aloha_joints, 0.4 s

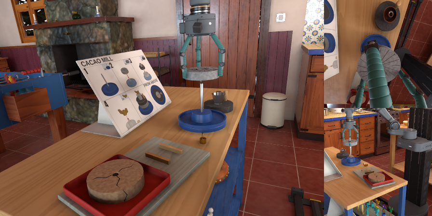R joints 55 -37 34 78 -24 81 -5, 547 -261 185, -1 0 -100, -59 -81 1, 123. Torso joints 718. Camera 320 511 334, 43 -85 -32, -90 -43 -7
[0.958, -0.638, 0.591, 1.356, -0.411, 1.420, -0.092, 0.96, 0.718]

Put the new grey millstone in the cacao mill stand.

[0.979, -0.667, 0.624, 1.419, -0.369, 1.300, -0.040, 0.88, 0.718]
